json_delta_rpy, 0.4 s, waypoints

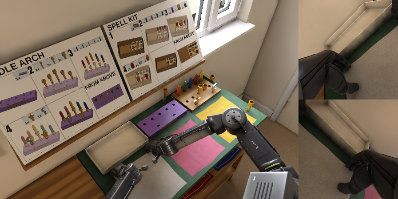R 606 -86 14, 0 0 -100, 100 1 0, 40, tips 13 13 104, 18 66 105, 4 66 105, -10 66 102, -23 68 92. L 606 93 15, 0 0 -100, -100 0 0, 40, tips 13 -14 105, 18 -66 105, 4 -66 105, -10 -66 102, -23 -68 92. Base. Camera 112 346 1091, 53 -45 -72, -64 -77 0

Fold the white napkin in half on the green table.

{"right": {"position": {"x": 0.1, "y": 0.3, "z": -5.5}, "thumb": {"thumb_x": 0.1, "thumb_y": -0.7, "thumb_z": 0.0}, "index": {"index_x": 0.0, "index_y": -0.1, "index_z": 0.0}, "middle": {"middle_x": 0.0, "middle_y": 0.5, "middle_z": 0.0}, "ring": {"ring_x": -0.1, "ring_y": 0.3, "ring_z": 0.0}, "little": {"little_x": 0.1, "little_y": -0.2, "little_z": 0.0}}, "left": {"position": {"x": 0.3, "y": 0.3, "z": -2.6}, "thumb": {"thumb_x": 0.1, "thumb_y": 0.3, "thumb_z": 0.0}, "index": {"index_x": 0.0, "index_y": 0.1, "index_z": 0.7}, "middle": {"middle_x": 0.0, "middle_y": -0.1, "middle_z": 0.7}, "ring": {"ring_x": 0.0, "ring_y": -0.4, "ring_z": 0.0}}, "base": {"forward": 0.0, "left": 0.1, "turn_left": 0.0}}
